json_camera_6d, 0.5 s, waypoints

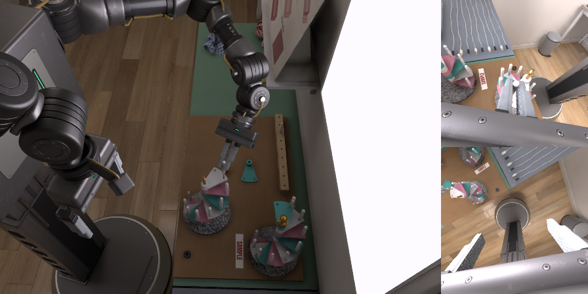R -206 92 624, 1 57 82, -29 79 -54, 110. L 10 50 1025, -38 92 11, -87 -40 28, 8. Base. Camera 1140, -1 -57 -82
{"right": {"position": [-0.206, 0.092, 0.624], "rotation": [0.956, 0.238, -0.172, -0.293, 0.787, -0.543], "gripper": 0.110}, "left": {"position": [0.010, 0.050, 1.025], "rotation": [-0.302, -0.007, -0.953, -0.873, -0.399, 0.280], "gripper": 0.008}, "base": [0.000, 0.000, 0.000]}

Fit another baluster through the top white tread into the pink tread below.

{"right": {"position": [-0.206, 0.093, 0.624], "rotation": [0.956, 0.238, -0.172, -0.294, 0.787, -0.542], "gripper": 0.110}, "left": {"position": [0.010, 0.054, 1.030], "rotation": [-0.308, -0.001, -0.951, -0.874, -0.396, 0.283], "gripper": 0.000}, "base": [0.000, 0.000, 0.000]}
